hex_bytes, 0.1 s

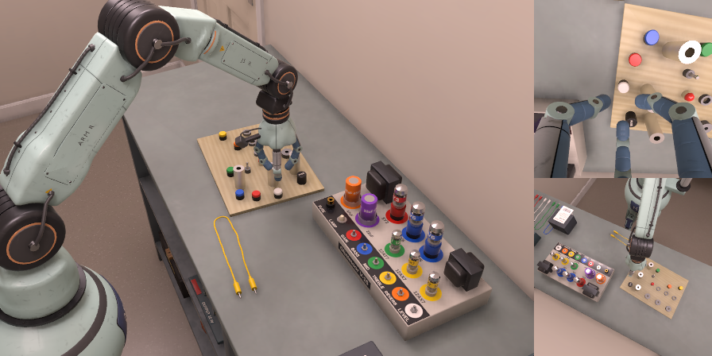R -9 851 1013, 0 100 1, 4 -1 100, 36, tips 0 -26 146, 22 13 147, -22 13 147. Base. Camera 951, -3 66 75, 100 4 0

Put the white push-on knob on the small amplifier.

800800819800800800BF2800800800800800800800800800800800800
